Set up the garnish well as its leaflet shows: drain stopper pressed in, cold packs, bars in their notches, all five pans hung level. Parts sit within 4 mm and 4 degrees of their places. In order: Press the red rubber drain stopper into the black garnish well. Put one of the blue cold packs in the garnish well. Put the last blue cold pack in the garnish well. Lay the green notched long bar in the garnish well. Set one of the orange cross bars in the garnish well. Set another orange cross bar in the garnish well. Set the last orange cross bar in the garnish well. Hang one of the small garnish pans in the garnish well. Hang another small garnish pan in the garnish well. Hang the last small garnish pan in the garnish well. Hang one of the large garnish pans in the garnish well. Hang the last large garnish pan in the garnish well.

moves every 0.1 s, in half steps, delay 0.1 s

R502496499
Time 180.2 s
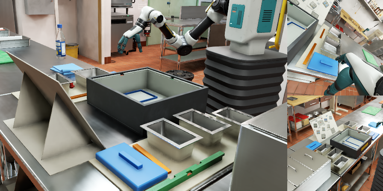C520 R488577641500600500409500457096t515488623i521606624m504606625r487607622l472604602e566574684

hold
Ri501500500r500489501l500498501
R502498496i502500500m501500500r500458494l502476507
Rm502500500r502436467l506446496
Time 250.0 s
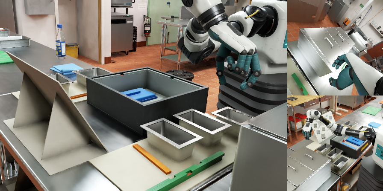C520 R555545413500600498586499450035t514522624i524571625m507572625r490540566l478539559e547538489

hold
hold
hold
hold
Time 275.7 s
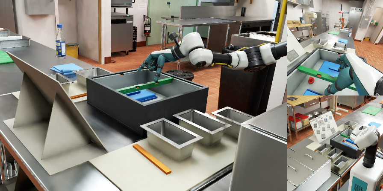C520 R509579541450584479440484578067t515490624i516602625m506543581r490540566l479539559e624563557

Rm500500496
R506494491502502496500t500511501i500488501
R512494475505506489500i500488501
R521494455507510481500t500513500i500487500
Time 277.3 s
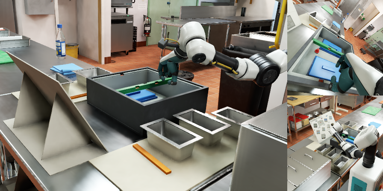C520 R525578507499600500455500589018t517523607i517569608m506543574r490540566l478539560e611559501

Rt500501500i500501500m500500501r501500500l501500500
Rm500500502r500500501
Rl500500502
hold
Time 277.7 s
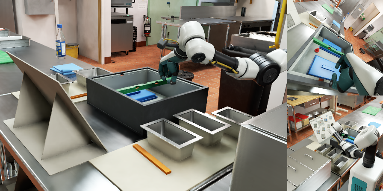C520 R526578507500600500455500589011t517528605i518566607m506543574r491540565l479539559e611559501

hold
Rt500499500 B500499501
B499495509
B499486525
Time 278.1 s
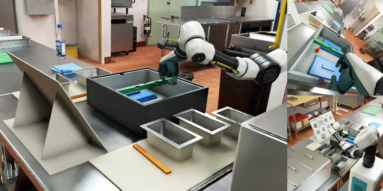C520 R525578506500600500455500589016t517525606i517569607m506543575r490540566l479539560e610559501

B498477542
R498500504 B498469555
B498465562
B498464564
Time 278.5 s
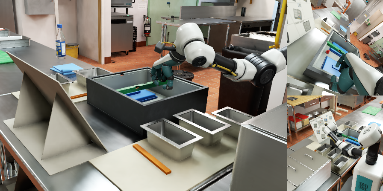C520 R518578489500600500443500582016t517525606i517569607m506543575r490540566l479539560e604559496

B498466560
B498472551
B499480538
B500489520
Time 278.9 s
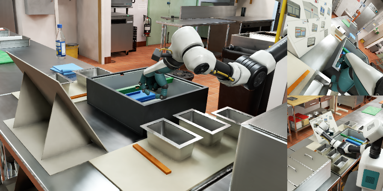C520 R511578466500600500430500572016t517525606i517569607m506543575r490540566l479539560e595559487

hold
hold
hold
hold
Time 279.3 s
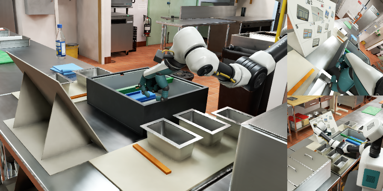C520 R511578463500600500429500570016t517525606i517569607m506543575r490540566l479539560e593559485

hold
hold
hold
hold
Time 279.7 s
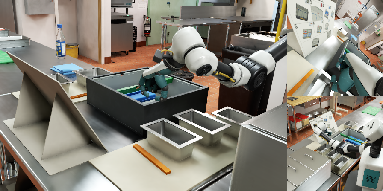C520 R510578463500600500429500570016t517525606i517569607m506543575r490540566l479539560e593559485

R506498498
R515512490500502500500
R526530481500504500500
R538548467500506500500
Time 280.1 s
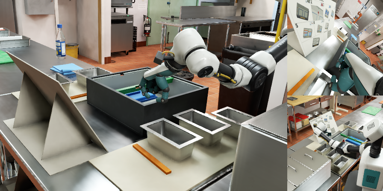C520 R512580462500600500429500571016t517525606i517569607m506543575r490540566l479539560e593559485

R545558460500508500500
R550562457500510500500
R548560461500510500500
R538546467
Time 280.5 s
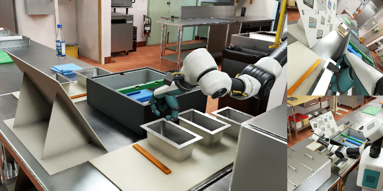C520 R520592454500600500434500575016t517525606i517569607m506543575r490540566l479539560e599565482

R528532477498504501500
R517516489
R508502497500502500500
hold
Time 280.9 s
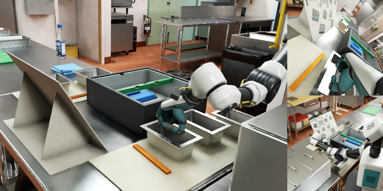C520 R525598450500600500436500576016t517525606i517569607m506543575r490540566l479539560e604568479

hold
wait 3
R501516502
R501536502
R501548502
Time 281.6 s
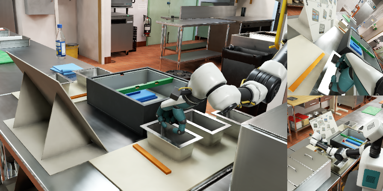C520 R524599450500600500436500577016t517525606i517569607m506543575r490540566l479539560e604568479

R504544502
R510532508
R518518512
R525504519
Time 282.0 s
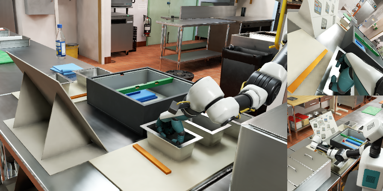C520 R525609450500600500436500577016t517525606i517569607m506543575r490540566l479539560e605570480

R532498527
R534498530
R532498527
R521496517
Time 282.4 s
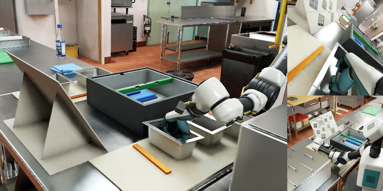C520 R530610455500600500436500577016t517525606i517569607m506543575r490540566l479539560e608577486

R511492505
R502472499
R499450496
R498438497
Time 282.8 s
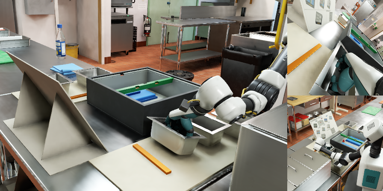C520 R532608457500600500436500577016t517525606i517569607m506543575r490540566l479539560e609579488

R499444498
R500464500
hold
hold
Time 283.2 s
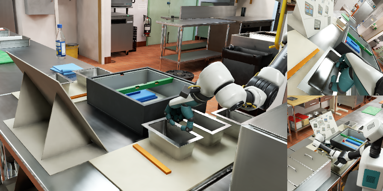C520 R531598456500600500436500577016t517525606i517569607m506543575r490540566l479539560e606576486

hold
hold
R509492503500490500500
R514488507500480500500
R521482513500470500500
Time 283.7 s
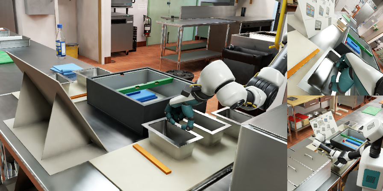C520 R532598456500600500433500574016t517525606i517569607m506543575r490540566l479539560e606577486

R525478512500464500500
R528478513500460500500
R529480512500460500500
R531480513500460500500
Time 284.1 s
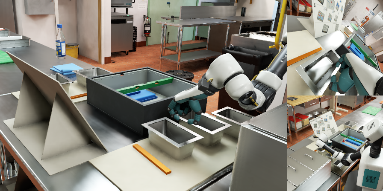C520 R536594459500600500417500555016t517525606i517569607m506543575r490540566l479539560e608582494

R533478514500460500500
R535478513500460500500
R534480511500462500500
R527484508500470500500
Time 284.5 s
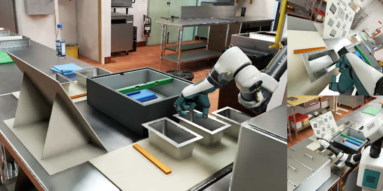C520 R543591461500600500405500530016t517525606i517569607m506543575r490540566l479539560e610587503

R521488506499478498500
R511492502499488498500
hold
hold
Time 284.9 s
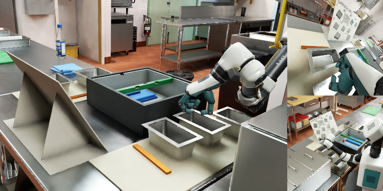C520 R546589462500600500401500517016t517525606i517569607m506543575r490540566l479539560e610589509

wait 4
R503498501
hold
hold
hold
B500501499
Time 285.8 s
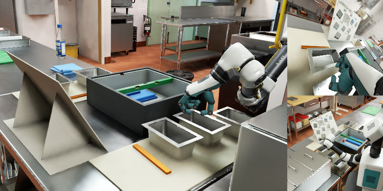C520 R546590462501600500401501517016t517525606i517569607m506543575r490540566l479539560e610589509

B497505491
B492514475
B488524458
R513490501 B484532445
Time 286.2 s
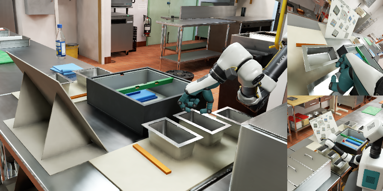C520 R547590469501600500402501522016t517525606i517569607m506543575r490540566l479539560e613589512

B481538437
B481539434
B483536438
B485532445
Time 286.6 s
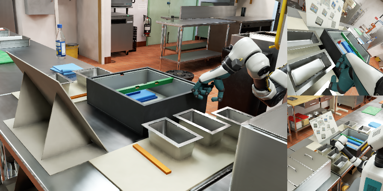C520 R564589496500600500408500540016t517525606i517569607m506543575r490540566l479539560e633589524

B488524458
B493514474
hold
hold
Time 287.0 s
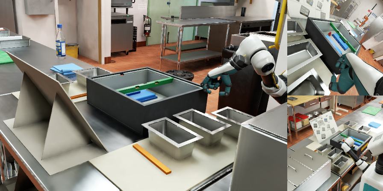C520 R573589510500600500413500550016t517525606i517569607m506543575r490540566l479539560e648588532

hold
hold
hold
hold
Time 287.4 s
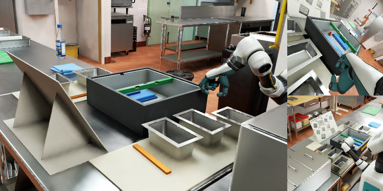C520 R571590510501600500413501550016t517525606i517569607m506543575r490540566l479539560e648588532

hold
hold
hold
R488500474500508500500
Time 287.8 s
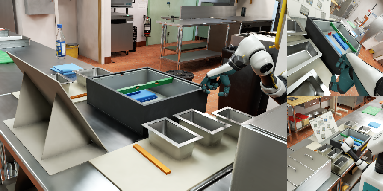C520 R572590509500600500413500550016t517525606i517569607m506543575r490540566l479539560e648588532

R475502445500516500500
R461504413500522500500
R454506399501526502500
R448506393501528502500
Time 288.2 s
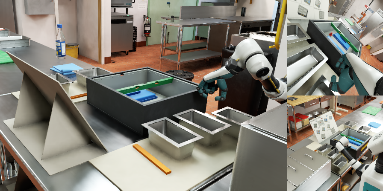C520 R566591498501600499419501559016t517525606i517569607m506543575r490540566l479539560e647586517

R450506396501528502500
R456508409501526502500
R465512422499522503500
R478522450499516503500
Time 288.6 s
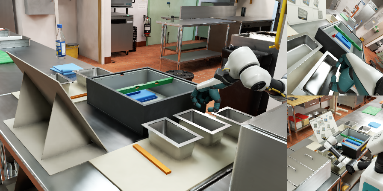C520 R556593478501600501432500573016t517525606i517569607m506543575r490540566l479539560e642573495

R488532472
R496526491
R501510497
hold
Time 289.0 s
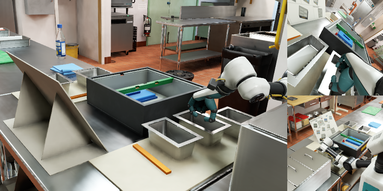C520 R553599473500600500436500576016t517525606i517569607m506543575r490540566l479539560e640567489

hold
hold
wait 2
R504514499500502500500
R504530499
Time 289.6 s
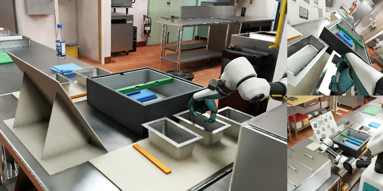C520 R553599473500600500435500576016t517525606i517569607m506543575r490540566l479539560e640567489

R504540499
R504540502
R508532504
R512522507
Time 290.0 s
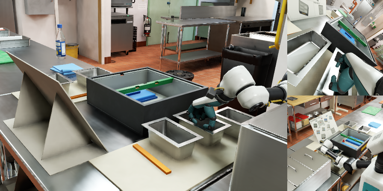C520 R553606473500600500436500577016t517525606i517569607m506543575r490540566l479539560e641569490

R517508511
R520500516
R518498512
R509492506
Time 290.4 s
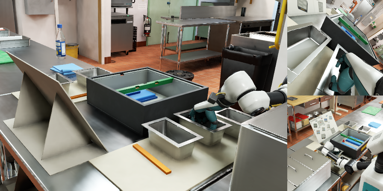C520 R556610475500600500436500577016t517525606i517569607m506543575r490540566l479539560e644573492

R502474499
R498450497
R498438497
R501446497
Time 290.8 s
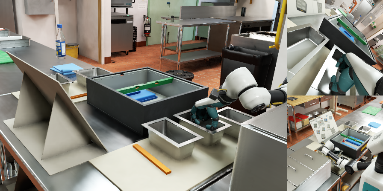C520 R556605475500600500436500577016t517525606i517569607m506543575r490540566l479539560e643573492

R501466497
hold
R503494501
hold
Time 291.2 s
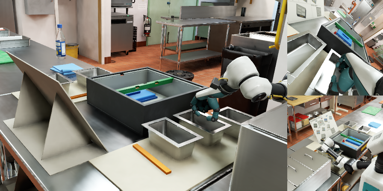C520 R556599475500600500436500577016t517525606i517569607m506543575r490540566l479539560e642570491

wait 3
R499486496
R496478491
R492490488
R493508490
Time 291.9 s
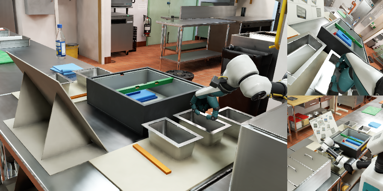C520 R555597474500600500436500577016t517525606i517569607m506543575r490540566l479539560e641569490

R496512493
R501502497500502500500
hold
hold
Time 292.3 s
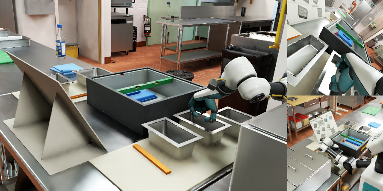C520 R553599473500600500436500577016t517525606i517569607m506543575r490540566l479539560e640567489

R503496501
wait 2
R503516501500498500500
R502536503
R502548503
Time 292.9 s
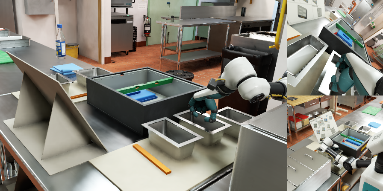C520 R553599473500600500436500577016t517525606i517569607m506543575r490540566l479539560e640567489

R504542502
R511530505
R519516511
R527502518
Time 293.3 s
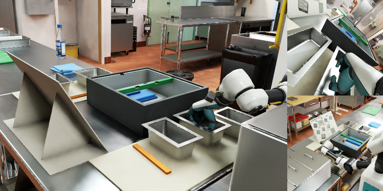C520 R554609474501600500436500577016t517525606i517569607m506543575r490540566l479539560e642570491

R529500522
R520498516
R509494506
R502472499
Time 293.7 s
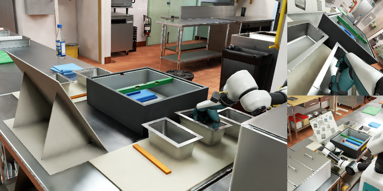C520 R558610477500600500436500577016t517525606i517569607m506543575r490540566l479539560e645576494

R501450497
R499438496
R501444497
R499464498
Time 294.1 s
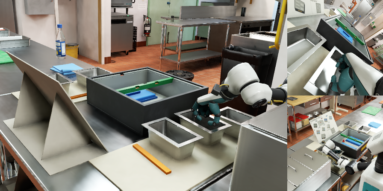C520 R558602477500600500436500577016t517525606i517569607m506543575r490540566l479539560e644574493

hold
R503496501
hold
hold
hold
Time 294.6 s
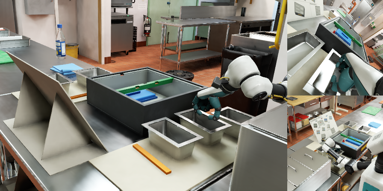C520 R557598477500600500436500577016t517525606i517569607m506543575r490540566l479539560e643572492

hold
R502470503
R499446510500504500500
R492432532498510501500
R484438556500516500500
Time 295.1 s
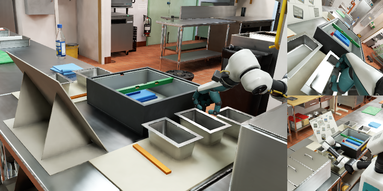C520 R557592478500600500437500578016t517525606i517569607m506543575r490540566l479539560e642571492

R478452579500520500500
R473466593500524500500
R474476602500528500500
R473478604501528502500
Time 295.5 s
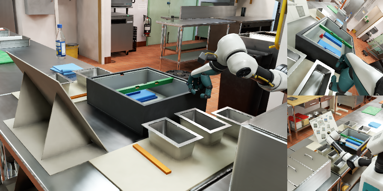C520 R552584494500600500449501586016t517525606i517569607m506543575r490540566l479539560e635567499

R472476603501528502500
R474478594502526499500
R481480575500522500500
R488486554500516500500
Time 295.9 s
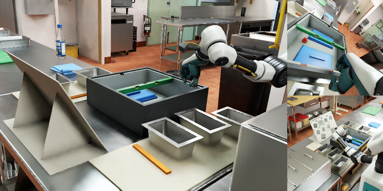C520 R546581514501600500466500594016t517525606i517569607m506543575r490540566l479539560e628563509

R496490529
hold
hold
hold
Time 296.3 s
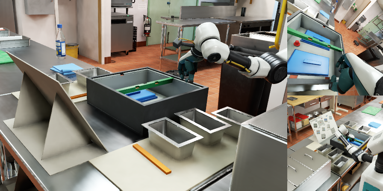C520 R545579519500600500471500596016t517525606i517569607m506543575r490540566l479539560e625560513

hold
hold
B501499504
B505495516
B511490533
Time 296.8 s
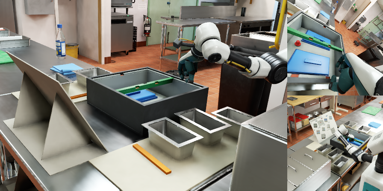C520 R544579518500600500470500595016t517525606i517569607m506543575r490540566l479539560e625560512

B517486548
R493502497 B521483558
B524481565
B524481567
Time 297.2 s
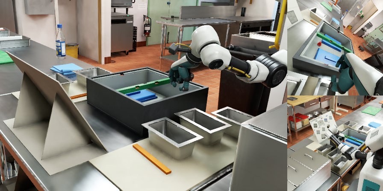C520 R533580490500600500456500590016t517525606i517569607m506543575r490540566l479539560e615560498

B522482562
B518485552
B513489538
B507494521
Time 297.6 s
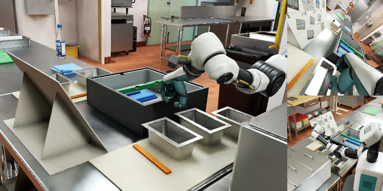C520 R525580455501600500441500581016t517525606i517569607m506543575r490540566l479539560e605560477

hold
hold
hold
hold
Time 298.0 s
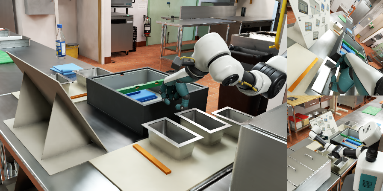C520 R526579451500600500440500580016t517525606i517569607m506543575r490540566l479539560e603561473

hold
hold
hold
hold
